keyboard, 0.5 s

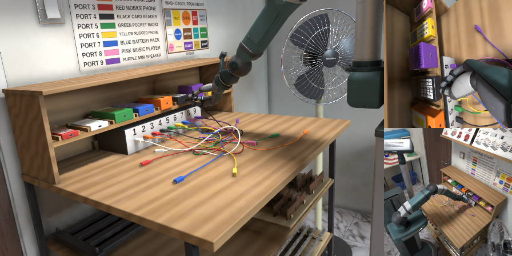R -17 208 1239, -96 15 25, 26 82 51, 0, tips 17 38 124, 23 51 124, 7 55 125. Base. Camera 1117, -2 25 97, 100 8 0

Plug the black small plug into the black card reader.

> a6 f4 w3 index 0 2 0
